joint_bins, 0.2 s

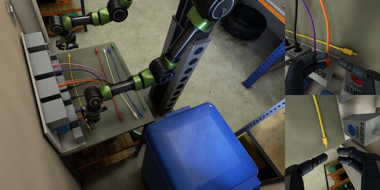R joints 9 19 66 -7 -111 10, 555 -337 72, 20 -26 -94, 94 -23 26, 22, tips 0 -20 130, 12 19 131, -12 19 131. L joints -2 12 74 -18 -78 -77, 588 185 63, 22 -38 -90, -2 92 -39, 22, tips 0 20 130, 12 -19 131, -12 -19 131. Torso joints 767. Base. Camera 640 678 1084, -33 -42 -84, -89 43 14

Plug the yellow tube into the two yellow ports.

128 128 128 128 128 128 44 128 128 128 128 128 128 128 128 128 129 129 126 131 134 116 45 128 128 128 128 128 128 128 128 128 128 128 128 128
